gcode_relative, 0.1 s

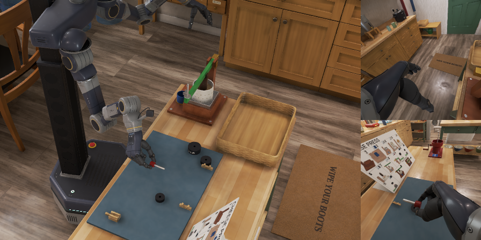R 447 -523 183, 60 -6 -80, -27 -95 -13, 8, tips 15 30 124, 16 60 126, 7 45 63, -10 43 56, -22 42 51. L 524 348 292, 18 -27 -95, -82 -57 1, 96, tips 15 12 123, 21 -106 124, 4 -106 125, -13 -107 122, -28 -104 102. Base. Camera 695 -1633 1450, -9 73 -68, 99 15 3

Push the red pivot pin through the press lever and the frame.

T1 G91 G1 X13.1 Y17.9 Z9.6 A0.9 B-0.3 C0.1 S0.0
